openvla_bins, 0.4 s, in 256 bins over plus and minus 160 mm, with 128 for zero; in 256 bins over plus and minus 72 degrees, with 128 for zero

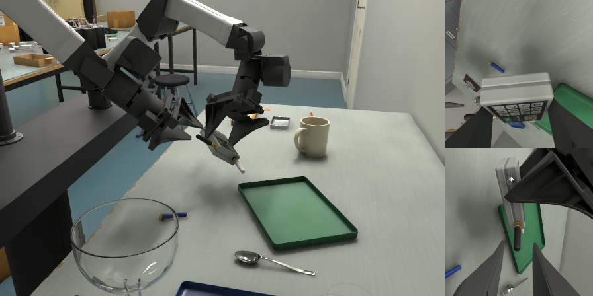R -63 -38 840, 75 56 35, 66 -63 -41, 35. L -10 -18 928, -27 92 -30, 71 39 58, 65. Camera 448, 0 -92 -38

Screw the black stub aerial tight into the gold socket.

108 119 107 127 126 127 206 170 147 106 139 122 99 184
